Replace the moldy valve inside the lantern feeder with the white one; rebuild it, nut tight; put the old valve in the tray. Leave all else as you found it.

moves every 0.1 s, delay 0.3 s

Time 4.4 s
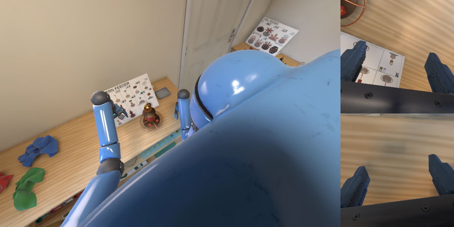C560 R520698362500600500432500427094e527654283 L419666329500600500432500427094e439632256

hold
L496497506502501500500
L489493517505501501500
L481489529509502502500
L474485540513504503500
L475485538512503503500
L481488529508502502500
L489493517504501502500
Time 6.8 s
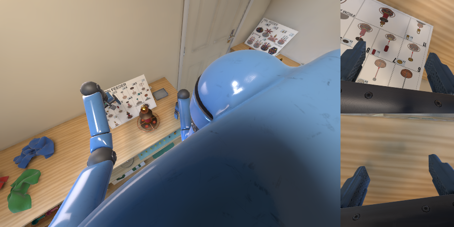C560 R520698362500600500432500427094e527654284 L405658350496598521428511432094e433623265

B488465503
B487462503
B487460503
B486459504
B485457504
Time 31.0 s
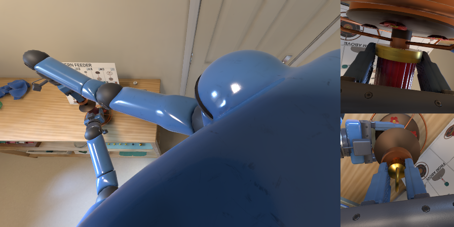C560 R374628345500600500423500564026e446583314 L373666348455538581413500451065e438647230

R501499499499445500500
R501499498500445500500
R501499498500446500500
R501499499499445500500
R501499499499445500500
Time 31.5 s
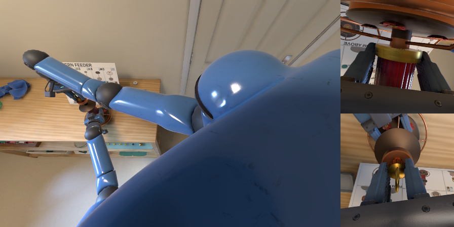C560 R374628345500600500406500465026e446583314 L373666348455538581413501452065e438647230

R501499499500446500500
R502499499500446500500
R502499499499445500500
R502499500499445500500
R502499500499445500500
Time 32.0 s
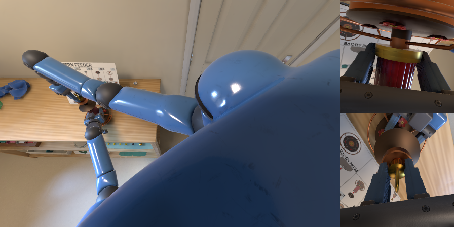C560 R374628345500600500483500402026e446583314 L373666348455537581413501451065e438647230

R502499500500446500500
R502499500500446500500
R501499500500445500500
R501499501499445500500
R501499501499446500500
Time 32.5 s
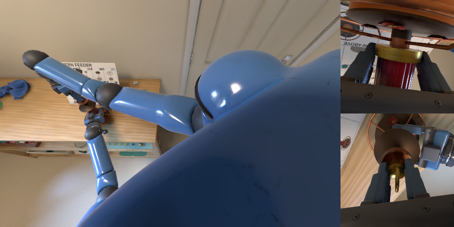C560 R374628345500600500576500436026e446583314 L373666348455538581413501452065e438647230

R501499501500446500500
R501499500500445500500
R501499501500445500500
R500499500500449500516
R500499500500469500500
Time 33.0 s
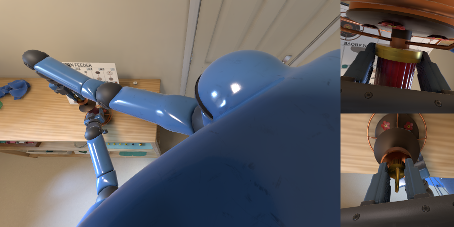C560 R374628345501600499594500534026e446583314 L373666348455538581413500451065e437647230

R500499500500489500500
hold
hold
hold
hold
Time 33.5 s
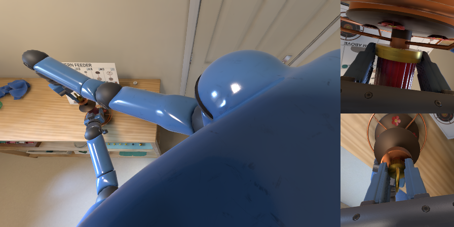C560 R374628345501600500558500581032e446583314 L373666348455538581413501451065e437647230

hold
R501500500500523500500
R501500500500545500500
R500500500500552500500
R500499499500552500500
R501499499501552500500
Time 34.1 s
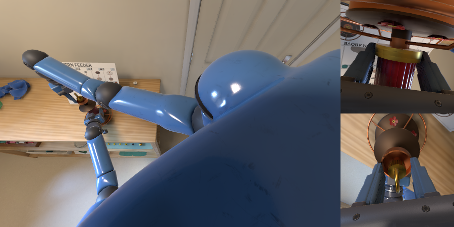C560 R374628345501600500576500565042e446582314 L373666348455538581413501452065e438647230

R501500500501553500500
R500499500500553500500
R500499499500553500500
R501499499500553500500
R501500499500552499500
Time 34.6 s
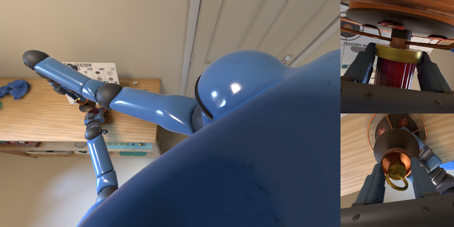C560 R374628345500600500596500470042e446584314 L373666348455538581413501452065e438647230

R500499500500552499500
R500499500500553500500
R500500500500553500500
R501500500500552500500
R501499499501553500500
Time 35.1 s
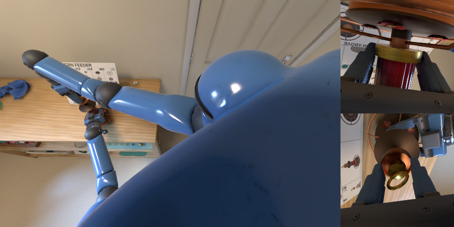C560 R374628345501600500526499403042e446582314 L373666348455538581413501452065e438647230

R501500499500553500500
R500499499500553500500
R500499500500553500500
R500499500500552500500
R501499500500549500500
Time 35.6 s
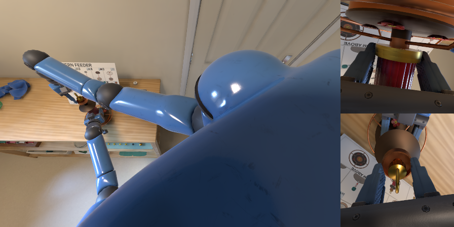C560 R374628345500600499432500427042e446584314 L373666348455538581413501452065e438647230

R500499500500530500500
R500500500500510500500
hold
R501500499500500500473
hold
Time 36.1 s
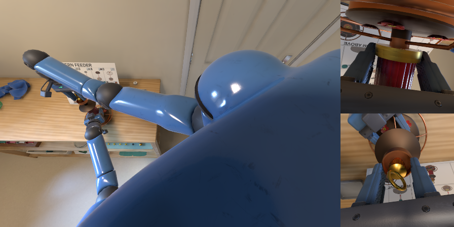C560 R374628345500600499400500495042e446583314 L373666348455538581413500452065e438647230

hold
R500499500
hold
hold
hold
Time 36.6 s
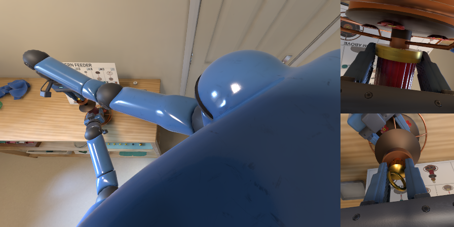C560 R374628345500600499400500495026e446584314 L373666348455538581413500452065e438647230

hold
R500499500500478500500
R500499500500455500500
R501499500500448500500
R501499500500447500500
R500499500500447500500
R500499500500447500500
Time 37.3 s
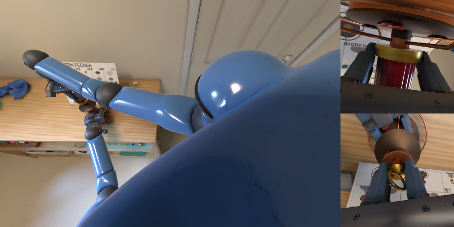C560 R374628345500600499407500463026e446583314 L373666348455538581413500452065e437647230

R500499500500447500500
R500499500499448500500
R500499500499448500500
R501499499499447501500
R501499499499447501500
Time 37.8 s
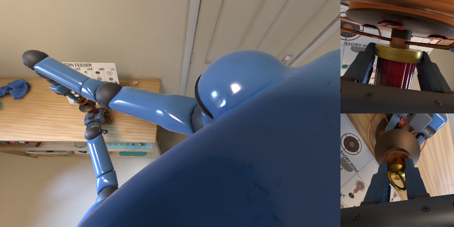C560 R374628345501600500482500402026e446583314 L373666348455538581413500451065e437647230

R501499500499447500500
R500499500499447500500
R501499499499447500500
R501499499500448500500
R501499500500448500500
